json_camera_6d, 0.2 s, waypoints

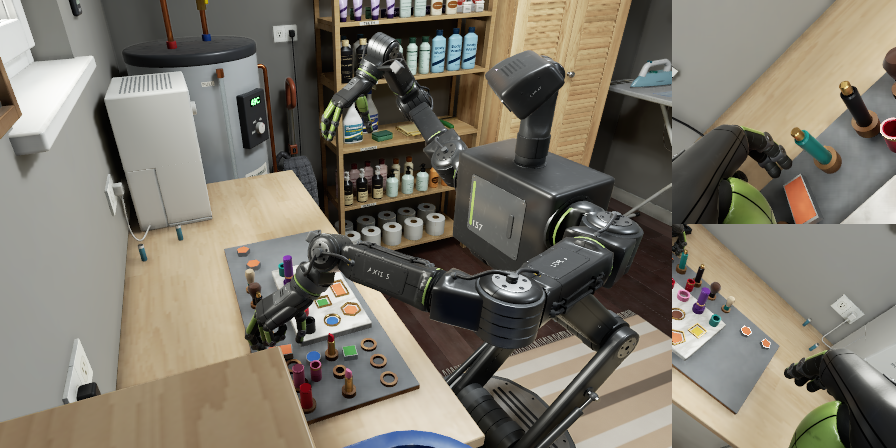R 36 -239 1189, 3 87 50, -91 23 -35, 96, tips 15 -12 123, 21 106 124, 4 106 125, -13 107 122, -28 104 102. L -108 224 878, 3 87 49, 98 -11 14, 58, tips 15 -10 124, 24 -83 125, 7 -83 126, -10 -40 66, -21 -39 59. Camera 674, -3 -87 -49
{"right": {"position": [0.036, -0.239, 1.189], "rotation": [0.415, 0.444, -0.794, -0.909, 0.232, -0.346], "gripper": 0.096, "thumb": [0.015, -0.012, 0.123], "index": [0.021, 0.106, 0.124], "middle": [0.004, 0.106, 0.125], "ring": [-0.013, 0.107, 0.122], "little": [-0.028, 0.104, 0.102]}, "left": {"position": [-0.108, 0.224, 0.878], "rotation": [-0.177, -0.478, 0.860, 0.984, -0.110, 0.141], "gripper": 0.058, "thumb": [0.015, -0.010, 0.124], "index": [0.024, -0.083, 0.125], "middle": [0.007, -0.083, 0.126], "ring": [-0.010, -0.040, 0.066], "little": [-0.021, -0.039, 0.059]}}

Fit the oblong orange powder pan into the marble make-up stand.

{"right": {"position": [0.036, -0.239, 1.189], "rotation": [0.414, 0.444, -0.795, -0.910, 0.232, -0.344], "gripper": 0.096, "thumb": [0.015, -0.012, 0.123], "index": [0.021, 0.106, 0.124], "middle": [0.004, 0.106, 0.125], "ring": [-0.013, 0.107, 0.122], "little": [-0.028, 0.104, 0.102]}, "left": {"position": [-0.107, 0.231, 0.881], "rotation": [-0.176, -0.478, 0.861, 0.984, -0.110, 0.140], "gripper": 0.057, "thumb": [0.015, -0.010, 0.124], "index": [0.024, -0.083, 0.126], "middle": [0.007, -0.083, 0.126], "ring": [-0.010, -0.040, 0.066], "little": [-0.021, -0.039, 0.059]}}
